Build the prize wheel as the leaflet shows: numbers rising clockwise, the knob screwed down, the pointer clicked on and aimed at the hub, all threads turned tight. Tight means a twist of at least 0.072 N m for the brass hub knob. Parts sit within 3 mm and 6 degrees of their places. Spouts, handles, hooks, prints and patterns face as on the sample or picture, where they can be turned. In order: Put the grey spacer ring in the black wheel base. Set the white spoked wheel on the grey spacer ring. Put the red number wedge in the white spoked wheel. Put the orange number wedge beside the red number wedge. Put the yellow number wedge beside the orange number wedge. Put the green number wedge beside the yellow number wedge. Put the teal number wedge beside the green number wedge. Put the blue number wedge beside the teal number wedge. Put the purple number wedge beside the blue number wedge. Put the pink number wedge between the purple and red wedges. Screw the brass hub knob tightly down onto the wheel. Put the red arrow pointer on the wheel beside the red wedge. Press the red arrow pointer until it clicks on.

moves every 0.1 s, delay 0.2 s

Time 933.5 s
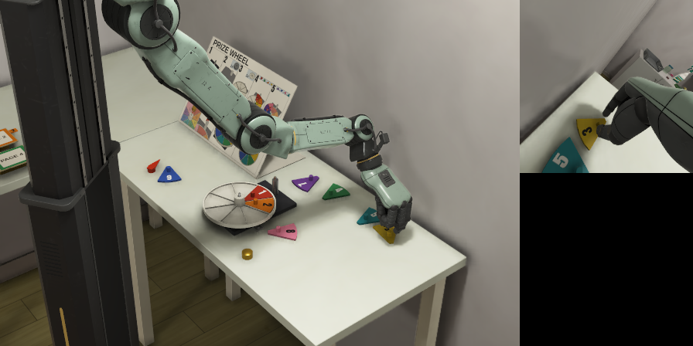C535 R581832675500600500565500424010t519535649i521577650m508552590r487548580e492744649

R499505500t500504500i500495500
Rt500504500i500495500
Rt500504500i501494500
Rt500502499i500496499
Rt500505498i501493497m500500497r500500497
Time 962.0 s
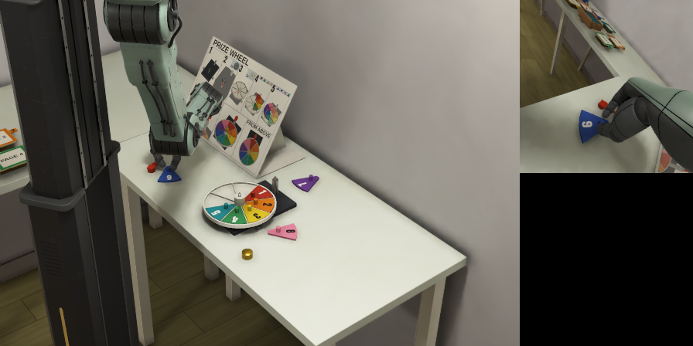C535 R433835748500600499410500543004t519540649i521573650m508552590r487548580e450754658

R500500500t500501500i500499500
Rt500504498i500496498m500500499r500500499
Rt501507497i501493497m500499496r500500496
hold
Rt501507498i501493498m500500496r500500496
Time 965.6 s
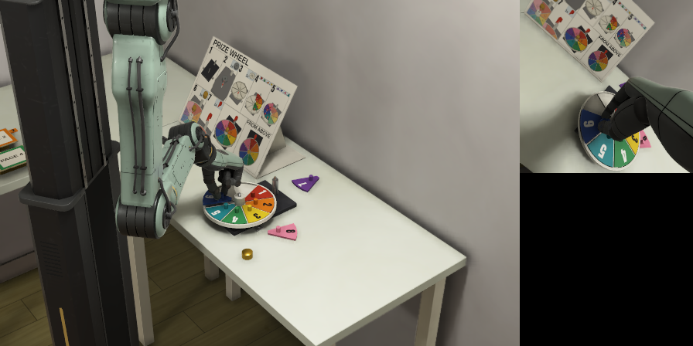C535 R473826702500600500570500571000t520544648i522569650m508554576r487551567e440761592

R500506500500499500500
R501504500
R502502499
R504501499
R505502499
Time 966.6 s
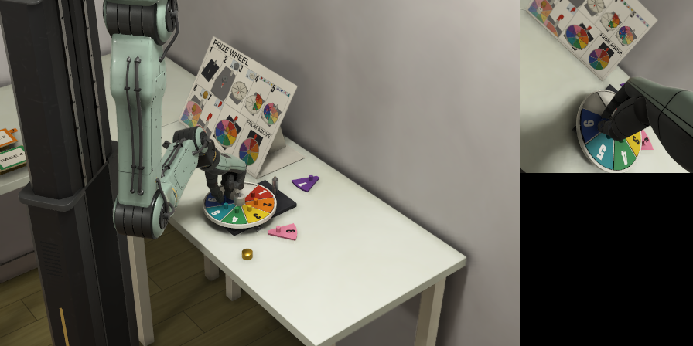C535 R474828701500600500568500573000t520544648i522569650m508554575r487551567e439761593

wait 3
Rt500504499i500497499
Rt501500500i500499500
R500499500t500499500i500501500
Rt500499500
R500500500t500499500i500501500
R500499500t500499500i500501500
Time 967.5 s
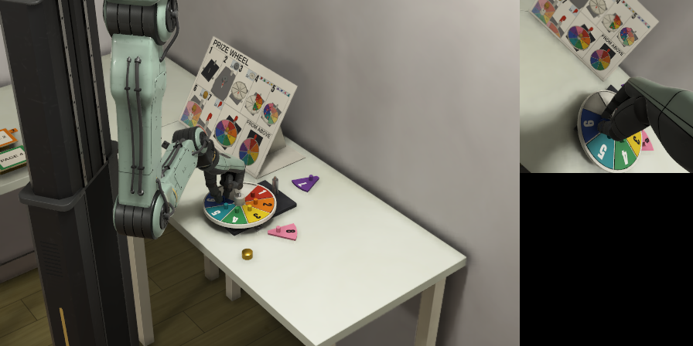C535 R474828701500600500567500574001t520542649i521570650m508554575r487551567e439760592

R500492500t500495500i499505500m500500501r500500501
R503484502500499500500t500495500i499506500m500500502r500498506
R515484509499495500500m500498508r500497509
R528487517499491500500t500498500m500496508r500498509
R537492523500489500500t500499500m499499508r500499506
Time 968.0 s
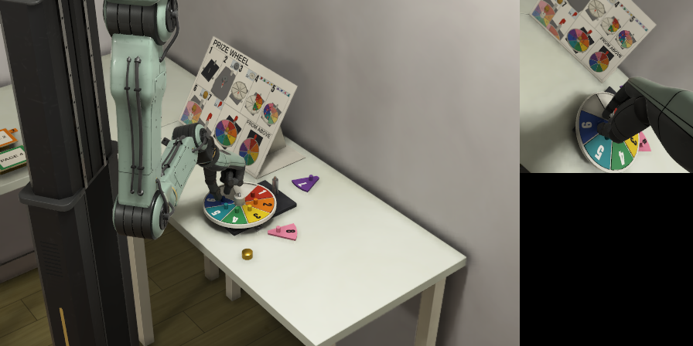C535 R474825702500600500567500574007t519538649i521574650m508554576r487551569e438760592

R542495526500487500500m499501505r500500504
R545496527500486500500m500502504
R547495527501485499500m500500503
R547495527501485499500m500500502r500500501
R547496528500485499500m500500502
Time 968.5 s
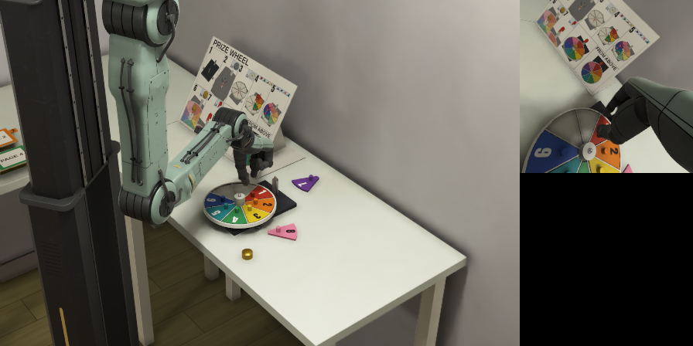C535 R494820714499600499549501587010t519536649i521577650m508553587r487548579e441763611

R547496528500485500500
R546496528500485500500
R541501525500486499500
R535508520500487499500
R527516515501488499500
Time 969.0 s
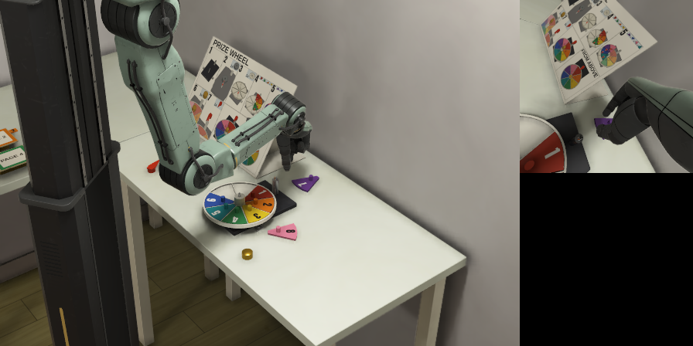C535 R520818729499600500521500598010t519536649i521577650m508552590r487548580e461760635

R518523511501490499500
R509526506500493500500
R504523502500496500500
R501515500501498499500
R499506499
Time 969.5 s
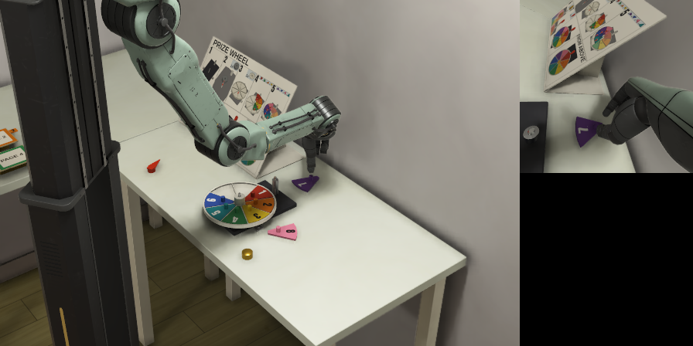C535 R534828737499600500501500600010t519536649i521577650m508553590r487548580e478751649

hold
hold
hold
hold
R499505500t500503500i500497500
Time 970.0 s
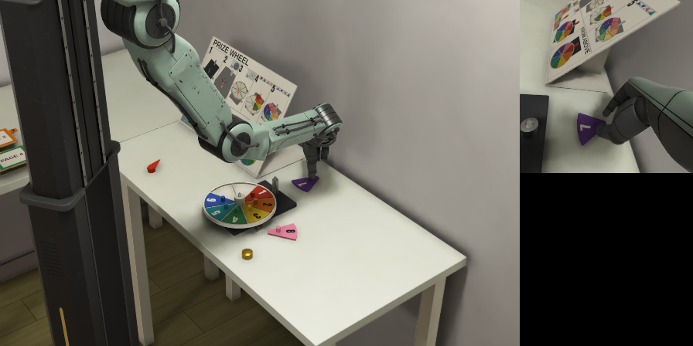C535 R534832737500600500499500600010t519536649i521577650m508553590r487548580e480750650

R499509500t500505500i500495500
R500510500
R500509500t500504500i501495500
R500505500t500504500i501495500
Rt500504500i501495500
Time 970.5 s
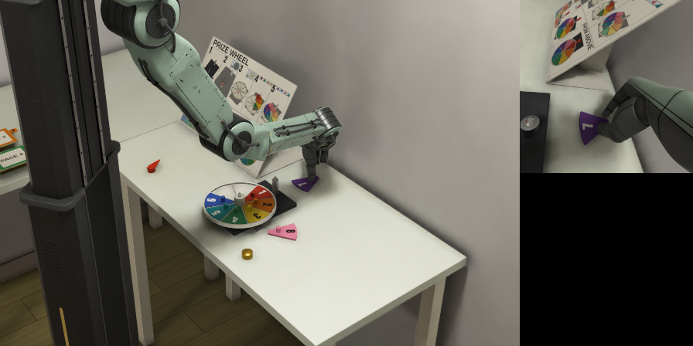C535 R534835737500600500499500600004t520540649i521573650m508553590r487548580e480750651

Rt500504500i501495500
Rt500502499i500497499
Rt501506498i501494498m500500497r500500497
Rt501507497i501493497m500499496r500500496
Rt501509498i501492498
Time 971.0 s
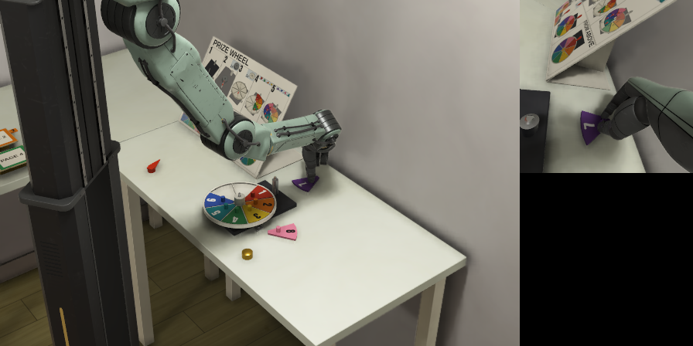C535 R534836737500600500499500600000t520543649i522569651m508553590r487548580e481749651

R500500500m500500496r500500496
Ri501492498m500500496
Rm500500496r500500497
R500499500m500500496r500501497
R500490500499503500500
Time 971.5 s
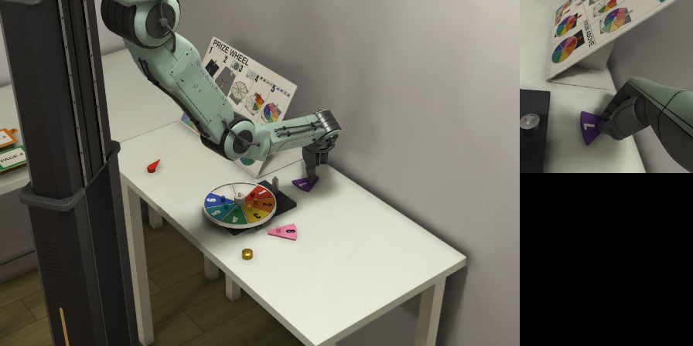C535 R534836737500600500499500600000t520543649i522568651m508552584r487548575e481749651

R499481499499507500500m500500496r500501497
R495474498500511500500
R490471495500514500500m500501497r500501497
R487471493500516500500
R480477491500519500500
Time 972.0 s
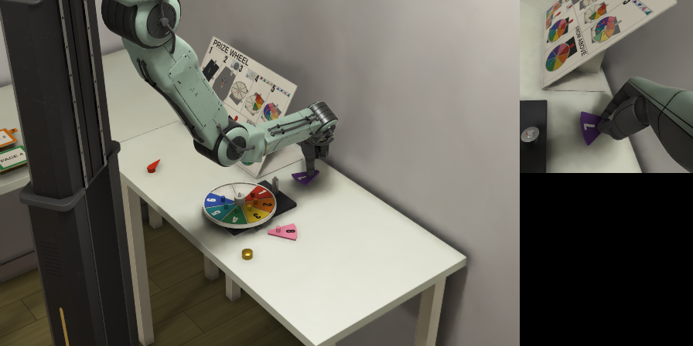C535 R533829737500600500509500600000t520543649i522568651m508552578r487550570e476753647

R474483488500522500500m500501499r500501499
R470489486500524500500
R467495484500523500500
R465499483499523500500
R466501483499523501500
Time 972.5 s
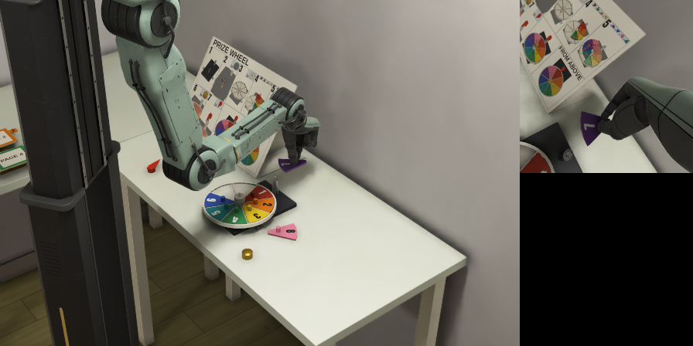C535 R521817731500600500546500589000t520543649i522568651m508554576r487551568e459760634

R467501484500522501500
R466501484500522500500
R466500484499522500500
R466500484499522500500
R464501484500524501500
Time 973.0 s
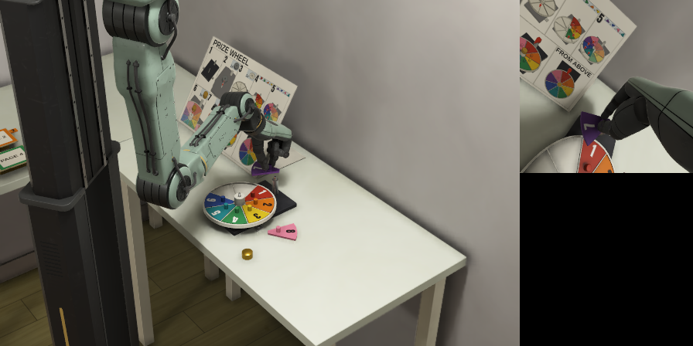C535 R503817722500600500579500562000t520543649i522568651m508554576r487551567e446763621

R462502482500525501500
R464506483499526501500
R470515486498527501500
R480521491498524501500
R490521496499517501500
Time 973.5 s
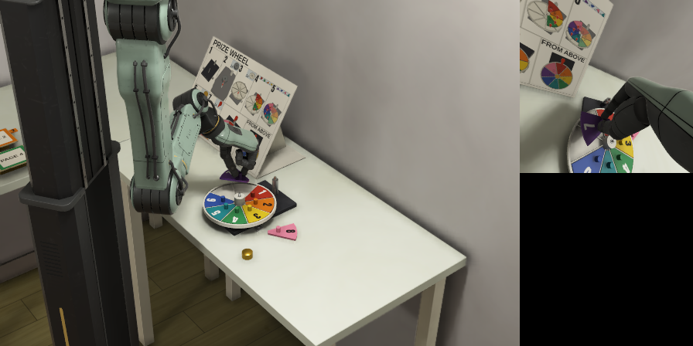C535 R483818713501600501598499520000t520543649i522568651m508554576r487551567e444763616

R497516499499510501500
R499507500
hold
hold
R500500500
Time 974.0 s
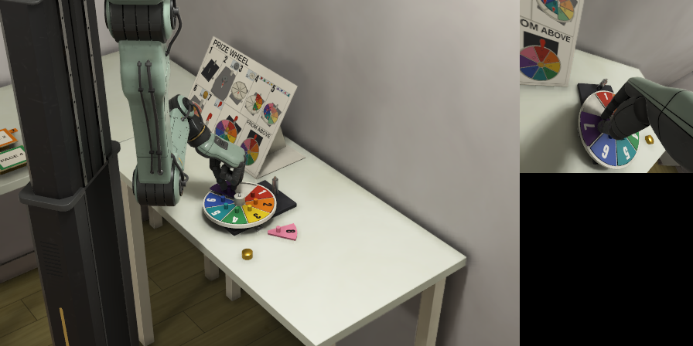C535 R478826710501600500600499492000t520543649i522568651m508554576r487551567e444763622

hold
hold
R500502500
R501504500
R501504500500501500500
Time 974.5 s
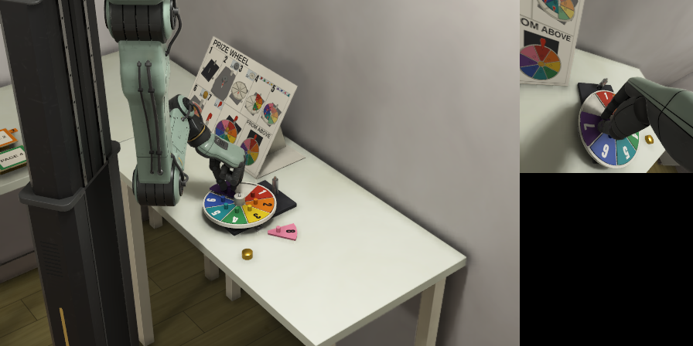C535 R477826710500600500600500492000t520543649i522568651m508554576r487551567e444763622

R500504499
R501503498
R502502496
R503501495
R503501495500499500500
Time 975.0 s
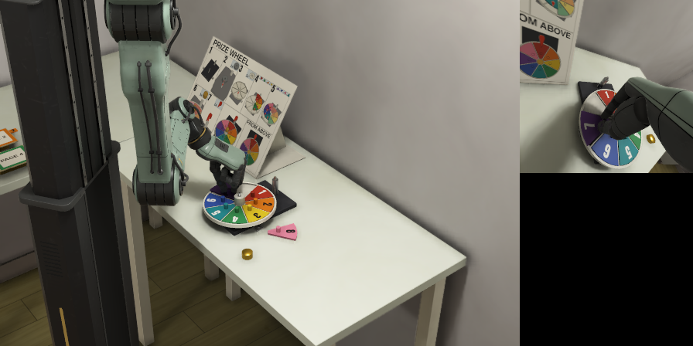C535 R478828710500600500600500491000t520543649i522568651m508554576r487551567e444763623

R501502498
R498501502500499500500
hold
hold
hold
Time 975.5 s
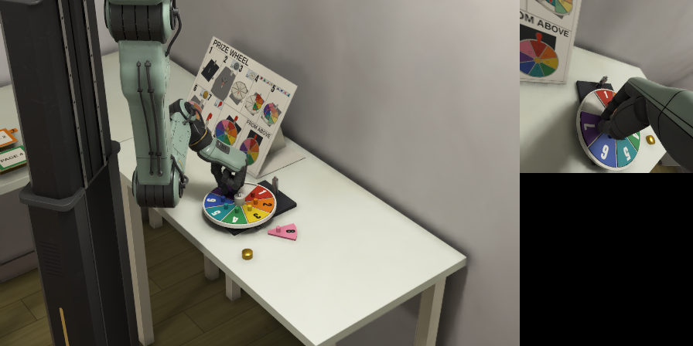C535 R478828709500600500600500493000t519543649i522568651m508554576r487551567e444763621

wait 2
R500500500t501504499i501496499
Rt500501500i500499500
Rt500499500i500501500
hold
R500500500t500499500i500501500
R500498500t500499500i500501500
R500492500t500495500i499506500m500500501r500500501
R501484499500499500500t500493499i499508499m500501504r500498506
R506474494500496500500t500495499i499506499m500498508
